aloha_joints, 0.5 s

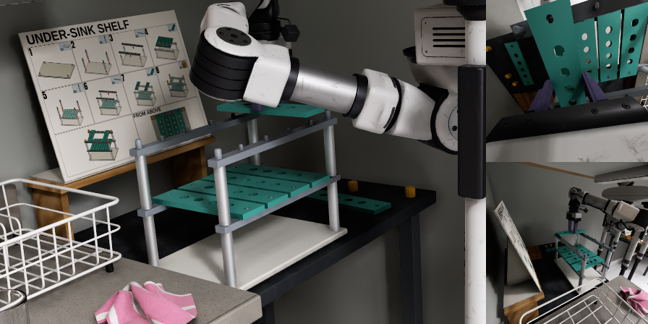R joints -56 107 66 114 64 103 115, 632 -35 1137, 0 0 -100, 0 100 0, 57. Torso joints 661. Base. Camera -320 1098 1406, 65 -72 -25, -75 -65 -9
[-0.981, 1.870, 1.152, 1.994, 1.117, 1.805, 2.012, 0.52, 0.661, 0.000, 0.000, 0.000]

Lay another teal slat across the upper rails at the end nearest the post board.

[-0.988, 1.855, 1.170, 2.019, 1.135, 1.788, 1.998, 0.43, 0.661, 0.000, 0.000, 0.000]
